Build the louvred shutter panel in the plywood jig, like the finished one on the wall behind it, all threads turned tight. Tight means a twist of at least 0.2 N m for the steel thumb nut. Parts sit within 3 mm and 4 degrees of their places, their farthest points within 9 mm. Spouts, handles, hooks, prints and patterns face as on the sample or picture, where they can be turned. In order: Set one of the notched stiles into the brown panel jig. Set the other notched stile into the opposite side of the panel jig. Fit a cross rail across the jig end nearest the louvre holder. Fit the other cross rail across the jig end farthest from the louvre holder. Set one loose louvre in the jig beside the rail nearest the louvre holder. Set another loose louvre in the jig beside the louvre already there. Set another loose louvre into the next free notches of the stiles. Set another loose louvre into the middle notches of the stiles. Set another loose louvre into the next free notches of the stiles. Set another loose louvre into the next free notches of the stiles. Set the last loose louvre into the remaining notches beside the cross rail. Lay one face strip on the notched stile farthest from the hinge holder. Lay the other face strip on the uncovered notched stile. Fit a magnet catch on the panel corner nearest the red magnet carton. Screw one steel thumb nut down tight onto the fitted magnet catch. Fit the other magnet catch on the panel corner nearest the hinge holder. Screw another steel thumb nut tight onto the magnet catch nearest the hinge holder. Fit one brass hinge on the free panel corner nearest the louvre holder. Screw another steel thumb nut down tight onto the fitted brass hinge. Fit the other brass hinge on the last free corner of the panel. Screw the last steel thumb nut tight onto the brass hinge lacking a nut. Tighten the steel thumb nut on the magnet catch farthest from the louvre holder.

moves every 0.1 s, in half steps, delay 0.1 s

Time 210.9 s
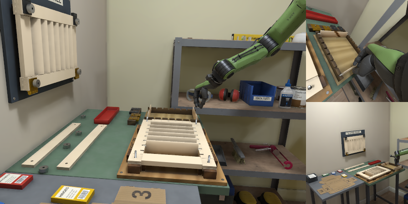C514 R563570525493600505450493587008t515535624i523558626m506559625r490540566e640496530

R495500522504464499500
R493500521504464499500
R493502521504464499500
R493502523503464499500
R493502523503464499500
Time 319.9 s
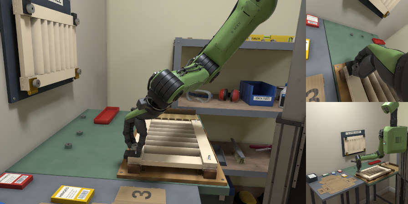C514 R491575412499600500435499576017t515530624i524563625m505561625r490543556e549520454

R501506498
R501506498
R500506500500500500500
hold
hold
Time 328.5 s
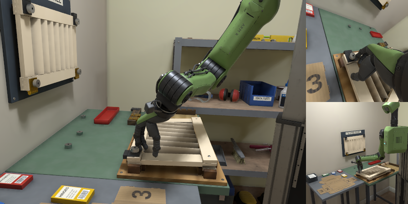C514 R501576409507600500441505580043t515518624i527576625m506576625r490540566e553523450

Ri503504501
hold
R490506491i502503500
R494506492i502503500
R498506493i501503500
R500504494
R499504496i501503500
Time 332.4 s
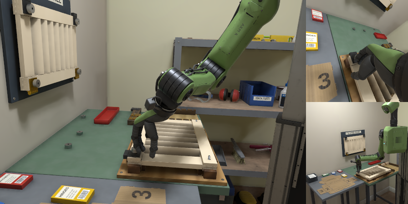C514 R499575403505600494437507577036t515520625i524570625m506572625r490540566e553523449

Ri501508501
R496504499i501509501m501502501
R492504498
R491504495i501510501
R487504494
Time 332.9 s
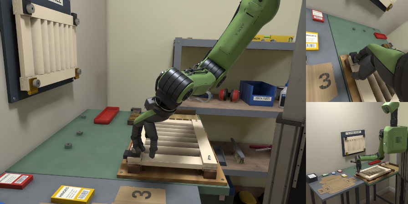C514 R499575403505600494437507577036t515520625i524571625m506571625r490540566e553523449

R485504493m502505501
R485504493500498500500i500508500
R487506496i499504500m502509502
R487506496500498500500i499497500m501510503
R487506496i499493500m501512503
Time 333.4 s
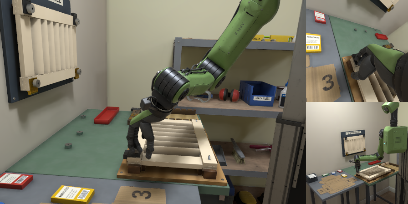C514 R496575401505600494437508577039t515520625i524581626m507567624r490540566e551523447

R487506496500498500500m501513503
R488506498m501513503
R489506503500498500500m500513503
R488508505m500512503
R489508507m500512502
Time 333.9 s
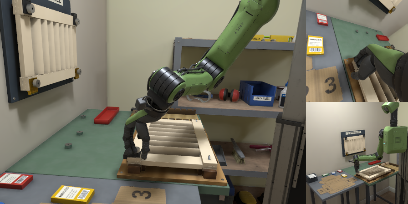C514 R493574400505600494436508576037t515520625i524574626m507572625r490540566e550523445

R489506507502500501500m499510502
R491504508
R495502509502500501500m499500500
R497500510m500493499
R497500510501500503500m500491498
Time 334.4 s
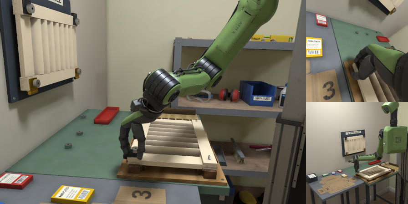C514 R491575402504600495435506576043t515520625i524574626m506583627r490540566e549522446

R497500510
R499500510502502501500m500496499
R503500509m500497499
R505500510502500501500
R506500513
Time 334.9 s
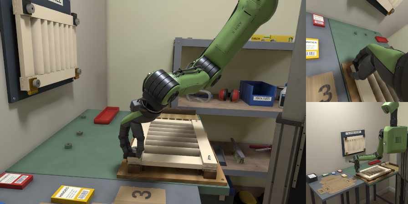C514 R490576405503600497436505577039t515520625i524574626m507574625r490540566e548522447

R507500511m499498500
R510500509502502501500
R511500510
R512500508
R512500508m499497499
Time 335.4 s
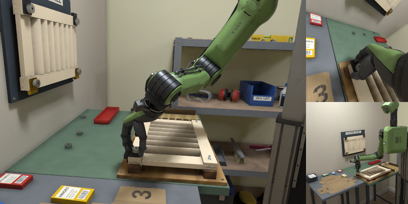C514 R492576407502600498436503577039t515520625i524574626m506575626r490540566e549521450

R511500506m499496499
R509500505
R509500505500500500500
R511500506m501498500
R510500507500502500500i500499500m501499500
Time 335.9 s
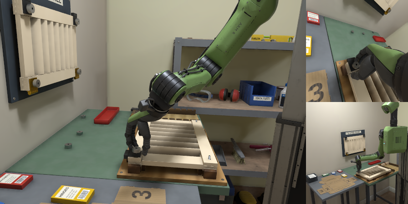C514 R494576409502600498436502577038t515520625i524574626m505572625r490540566e551521453

R511500506i500497499m501501500
R514500502m500502500
R514500502
R513498500i499495499
R513498498i499494499
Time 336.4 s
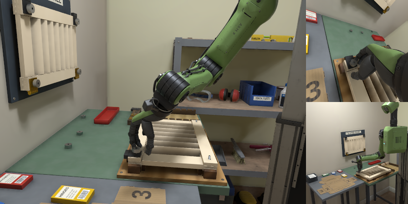C514 R497576411502600499437502577039t515521625i524576626m506573625r490540566e552521455

R512500495498500499500
R509500492i500493499
R509498490498500499500
R508498488499500497500i500493499
R507498485i500492499
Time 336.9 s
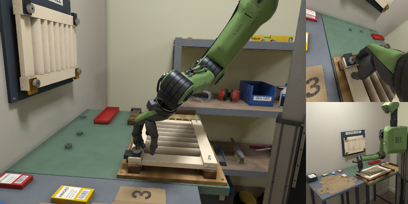C514 R500576410502600498437503578039t515521625i524576625m506573625r490540566e553522455

R503498484496500499500
R499498483
R497498482
R495498482498498499500
R493500483498498499500i502500500
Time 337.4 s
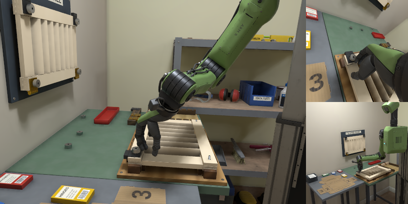C514 R501576408504600496438506578035t515521625i522568624m506573625r490540566e554523453

R492500487i502503501
R491500489i502505501
R490502491498498499500i502506502
R489502490i501507502
R489502490i501508501
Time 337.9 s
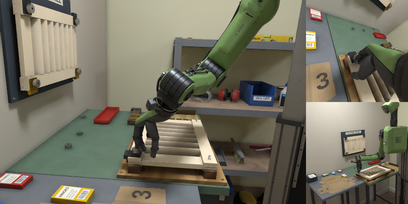C514 R500575404505600495437507577034t515521625i524567624m506573625r490540566e553523450

R489502490i501508501
R488502492i501508501
R488504492498498499500i501507501m501503501
R486504491i500506500
R485504493m501506502
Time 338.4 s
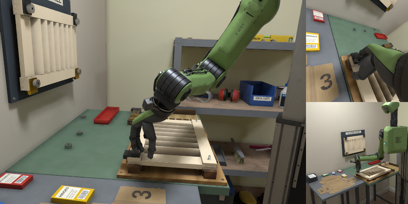C514 R498575402505600494437508577036t515521625i524574626m506569624r490540566e552523448

R485504493m502507503
R485504493500498500500i499497500m502509503
R485504493i499496500m502510503
R486506498500498500500m501511503
R485506500m501512503
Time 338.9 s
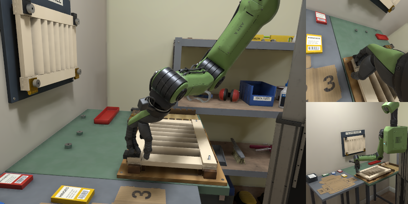C514 R495575401505600494436508577036t515521625i524575626m507569625r490540566e550523446

R487506502500498500500m501512502
R486506504m500512502
R487506506502498501500m500511502
R491504510m499508501
R493502510501500503500
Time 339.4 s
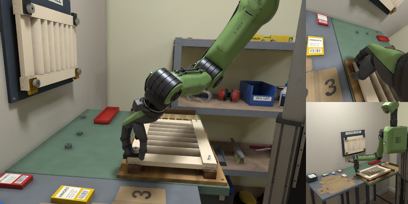C514 R492575401505600495435507576041t515521625i523574626m507579627r490540566e549523445

R495500509m499499500
R495500509501502503500m499493499
R495500509m500492499
R497500510502500501500
R503500511502500501500m500497499
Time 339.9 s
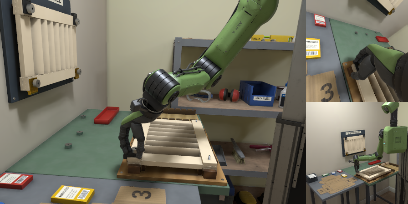C514 R490576403503600496436505576040t515520625i523574626m506576626r490540566e548522447

R505500510
R505500510
R507500511502502501500m500499500
R509500511m499498500
R510500509
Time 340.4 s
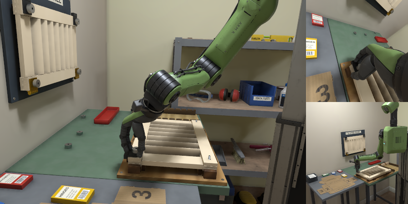C514 R491576406503600497436504577039t515520625i523574626m507575626r490540566e549522449

R508500507
R509500505500500500500m500497499
R509498505m500496499
hold
R502500501500500500500m500496499
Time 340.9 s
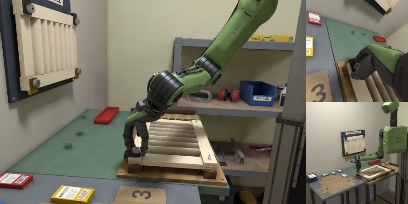C514 R493576408502600498436503577039t515520625i523574626m506575626r490540566e550521451

hold
R501500498
R503500499
R506500502
R509500505
R511500506
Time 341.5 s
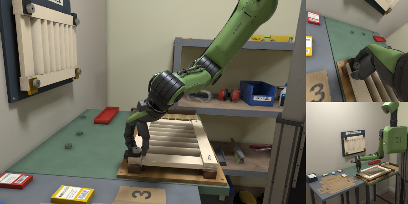C514 R493576409502600498436503577038t515520625i523574626m506573625r490540566e550521452

R511500506i500498500
R510500507500502500500i500497499m500501500
R510500507
R511500504i500496499m500502501
R513500500
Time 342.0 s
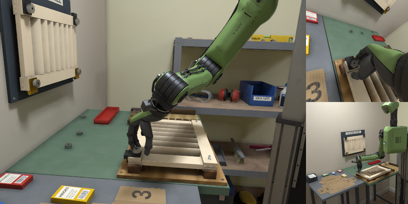C514 R496576411502600498437502577038t515520625i524576625m506572625r490540566e552521454

R514500496i500495499m500501500
R514498494498500499500i499494500
R513498494
R511500493498500499500i499492499
R509500490499500497500
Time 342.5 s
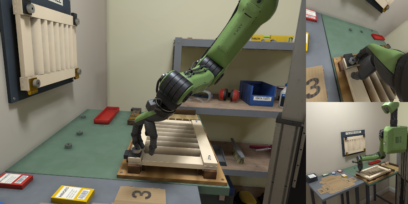C514 R499576411502600498437503578040t515520625i524577626m506573625r490540566e553521455

R506498487499500497500i500492498
R501498484i500493499
R499498483496500499500i501493499
R500498481
R498498480
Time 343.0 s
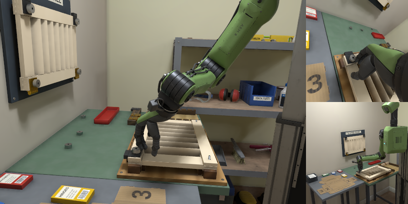C514 R501576409504600497438505578037t515521625i522571625m506573625r490540566e554522454

R493498481498498499500i502498500
R492500487i502502501
R489500490498498499500i501505501
R489500490i501507501
R490502491i501507501
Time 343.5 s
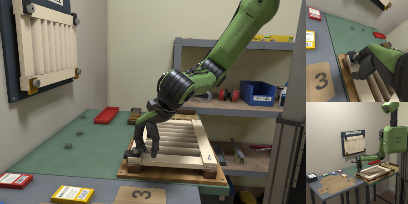C514 R500576405505600495438507578034t515521625i524566624m506573625r490540566e553523451

R490502491i501509502
R489502490i501509502
R487502489498498499500i501509502
R484504491i501509501m501502501
R483504493m502504501
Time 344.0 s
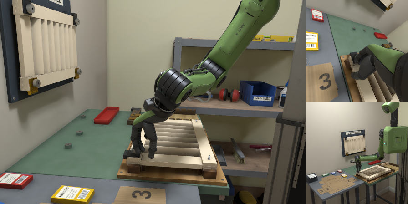C514 R498575403505600494437508577035t515521625i524571626m505570624r490540566e552524448

R485504493i501506500m502506502
R485506493m502509503
R487506496500496500500i500499499m501510503
R486506498i499496500m501512504
R485506500i499495500m501513504
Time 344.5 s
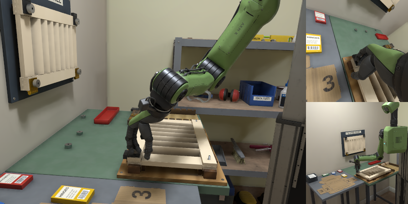C514 R496575401505600494436508577037t515521625i525578626m506567623r490540566e551523446

R485506501i499497500m501514504
R484508503m501515504
R486508506500498500500m501515503
R491508510502500501500m500515503
R494506513m499509501
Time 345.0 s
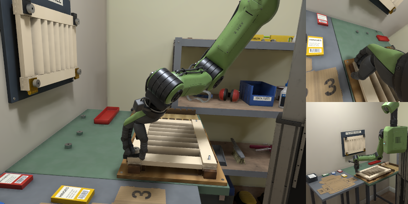C514 R492575401505600495435507576039t515521625i524573626m508575627r490540566e549523445

R494500511501500503500m499503500
R495498509m499497500
R496500507501500503500m499494499
R497502510m500491498
R501500509502500501500m500493498
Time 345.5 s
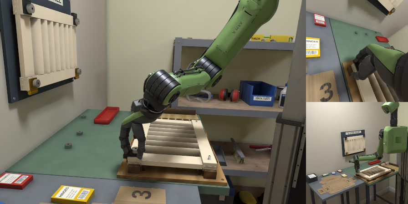C514 R490576404503600496435505576042t515520625i524573626m506581627r490540566e549522447

R505500510m500495499
R507500511502502501500
R509500511m499497499
R509500511
R510500509502502501500m499496499
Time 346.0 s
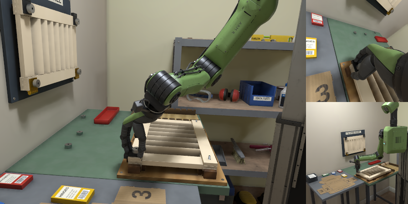C514 R491576406502600497436504576039t515520625i524573626m507576626r490540566e549522449

R512500508m499495499
R512500508
R513498506
R513498506m500495499
R511500506
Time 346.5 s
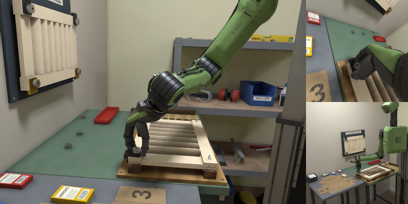C514 R493576409502600498436503577039t515520625i524574626m506574626r490540566e550521452

R511500506500500500500m500496499
R511500504i500497499m500499499
R512500502m500502500
R512500502i499495499m500503501
R514500502
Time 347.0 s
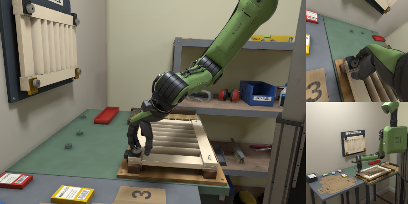C514 R496576410502600498436503577038t515520625i525577626m506570624r490540566e552521454

R516500503500502500500i499492500m500502501
R515500499i499492499
R511498493499500497500i499491499
R508498488499500497500
R507498485i499492499
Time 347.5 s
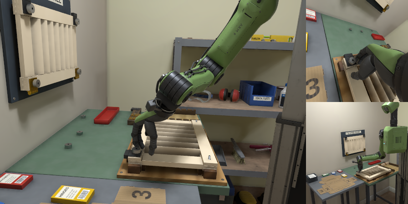C514 R499576411502600498437503578039t515521625i524575626m506574626r490540566e553521455

R507498485496500499500i500492499
R507498485
R503498484i501493499
R497498484498500499500i501496499
R493498483498500499500
